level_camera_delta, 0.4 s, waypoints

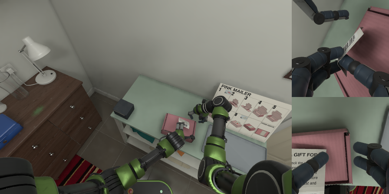R 323 852 418, 1 100 3, 95 0 -32, 35, tips 0 -26 145, 12 26 146, -12 26 146. L 217 836 365, 32 44 84, 20 84 -51, 0, tips 0 6 144, 12 -4 145, -12 -3 146. Base. Head 0 54. Camera 987, -1 82 57, 100 1 0

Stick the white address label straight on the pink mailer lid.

R500499499500500500498t500500501i500498500m500498500 L501497497511491484500t500495498i500504497m500505498 B500500500
